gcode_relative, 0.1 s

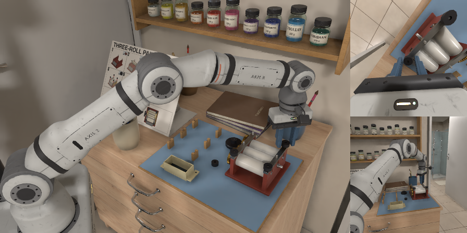R 775 -12 116, 1 0 -100, -98 17 -1, 32. Camera 295 -613 722, 19 80 -57, 96 -27 -7

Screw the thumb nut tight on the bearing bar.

G91 G1 X0.1 Y0.0 Z0.4 A0.0 B0.1 C12.6 S31.5
